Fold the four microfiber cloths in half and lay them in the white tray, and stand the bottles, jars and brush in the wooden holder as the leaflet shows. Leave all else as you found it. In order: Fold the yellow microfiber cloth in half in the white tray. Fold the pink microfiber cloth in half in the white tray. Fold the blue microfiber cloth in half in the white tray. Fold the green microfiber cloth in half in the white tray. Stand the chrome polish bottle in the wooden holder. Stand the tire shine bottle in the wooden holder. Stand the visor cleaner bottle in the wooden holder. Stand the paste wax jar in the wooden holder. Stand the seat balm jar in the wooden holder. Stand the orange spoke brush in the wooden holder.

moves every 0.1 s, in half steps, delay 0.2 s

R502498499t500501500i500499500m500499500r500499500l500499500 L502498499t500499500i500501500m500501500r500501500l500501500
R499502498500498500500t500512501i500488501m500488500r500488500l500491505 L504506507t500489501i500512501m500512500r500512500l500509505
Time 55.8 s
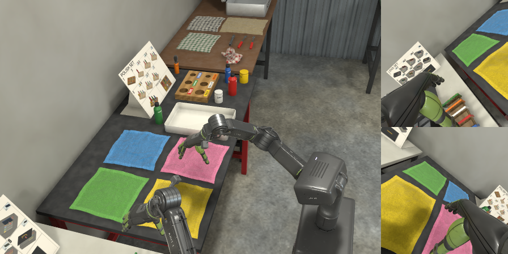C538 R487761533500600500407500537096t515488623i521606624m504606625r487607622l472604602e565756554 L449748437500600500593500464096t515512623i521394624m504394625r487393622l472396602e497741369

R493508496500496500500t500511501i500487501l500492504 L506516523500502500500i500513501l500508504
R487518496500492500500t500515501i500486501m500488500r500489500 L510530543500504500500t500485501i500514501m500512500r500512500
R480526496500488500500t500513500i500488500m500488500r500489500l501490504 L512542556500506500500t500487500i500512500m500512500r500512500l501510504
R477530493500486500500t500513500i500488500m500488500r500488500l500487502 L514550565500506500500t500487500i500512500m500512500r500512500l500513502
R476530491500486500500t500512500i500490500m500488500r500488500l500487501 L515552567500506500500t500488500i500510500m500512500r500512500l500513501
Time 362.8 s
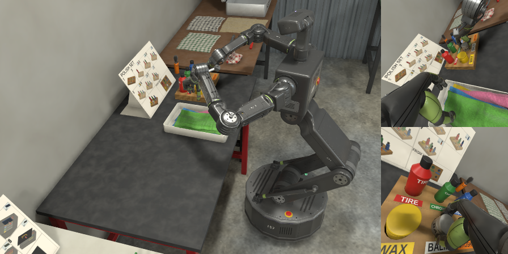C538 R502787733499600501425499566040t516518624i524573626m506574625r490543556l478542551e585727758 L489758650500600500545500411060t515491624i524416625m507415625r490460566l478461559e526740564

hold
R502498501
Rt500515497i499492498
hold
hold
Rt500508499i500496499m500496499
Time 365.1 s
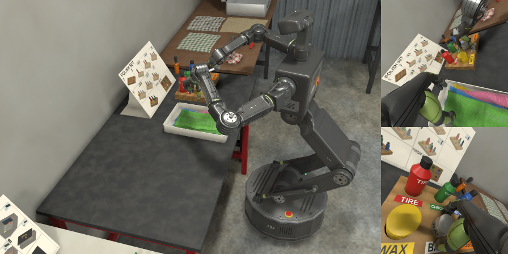C538 R502786733499600500425499566063t515508624i524586626m506586626r490540566l478539559e585726758 L489758650500600500545500411060t515491624i524416625m507415625r490460566l478461559e526740564

R508452502
R511448505
R513446512
R515446521498502499500
R514444531498504499500
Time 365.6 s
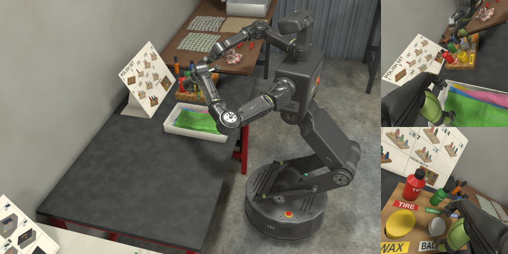C538 R503774733499600500425499566063t515508624i524586626m506586626r490540566l478539559e588719759 L489758650500600500545500411060t515491624i524415625m507415625r490460566l478461559e526740564

R513446539500504500500
R513454548500504500500
R510464557500506500500
R507474567500508500500
R505482575500508500500
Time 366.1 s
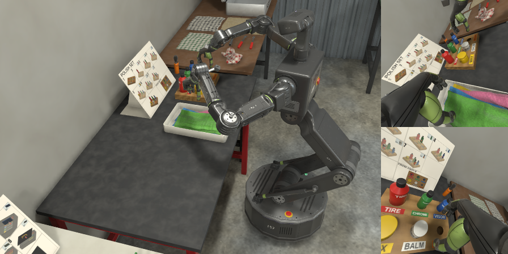C538 R506761744500600500427500568063t515508624i524586626m506586626r490540566l478539559e594714763 L489758650500600500545500411060t515491624i524416625m507415625r490460566l478461559e526740564

R503488580500506500500
R503492580500506500500
R503494580500508500500
R504496578500508500500
R508498578500508500500
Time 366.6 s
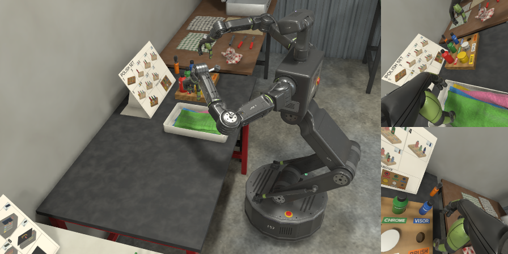C538 R506758764500600499432500573063t515508624i524586626m506586626r490540566l478539559e598716767 L489758650500600500545500411060t515491624i524415625m507415625r490460566l478461559e526740564

R511500576500508500500
R511500576502508501500
R513502577502508501500
R513502577500508500500
R511502574499506502500
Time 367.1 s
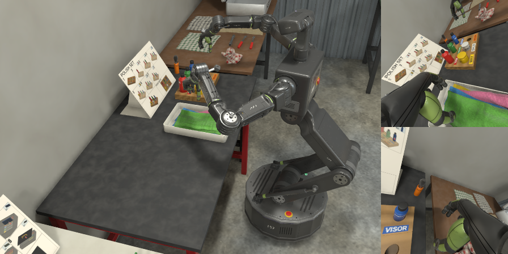C538 R508758785500600500438501578063t515508624i524586626m506586626r490540566l478539559e600718770 L489758650500600500545500411060t515491624i524416625m507415625r490460566l478461559e526740564

R509500559501506502500
R508500542
R504498522500502500500
hold
hold
